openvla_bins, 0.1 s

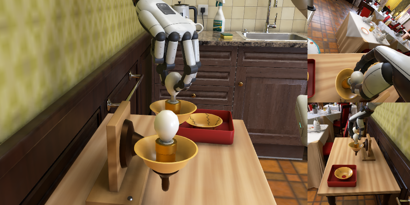R 48 -53 758, -1 94 33, 64 26 -72, 35, tips 22 37 177, 34 94 178, 9 93 178, -14 60 79, -31 60 72. Camera 413, 1 -94 -33

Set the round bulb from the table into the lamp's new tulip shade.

128 129 128 128 128 128 38 128 128 128 128 128 128 128 128 128 128 128 128 128 128 128
